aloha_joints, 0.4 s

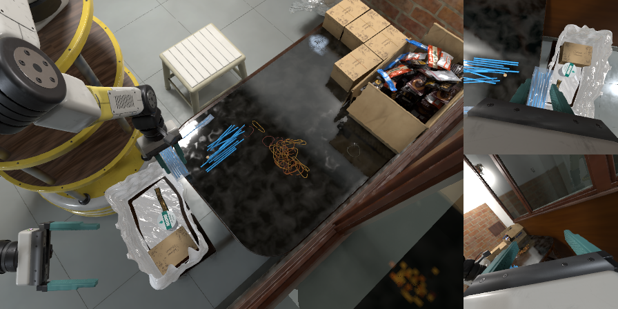R joints 42 80 15 107 93 60 6, 598 -94 725, 61 78 -14, 72 -62 -32, 110. L joints -20 89 -31 122 158 50 33, 464 186 538, 33 -3 -94, -11 -99 0, 45. Camera 856 114 1452, -31 23 -92, 64 77 -2
[-0.342, 1.551, -0.540, 2.125, 2.750, 0.869, 0.577, 0.41, 0.739, 1.388, 0.257, 1.859, 1.622, 1.055, 0.112, 1.00]

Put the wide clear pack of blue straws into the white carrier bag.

[-0.594, 1.570, -0.475, 2.090, 2.868, 0.757, 0.702, 0.39, 0.739, 1.388, 0.257, 1.859, 1.622, 1.055, 0.112, 1.00]
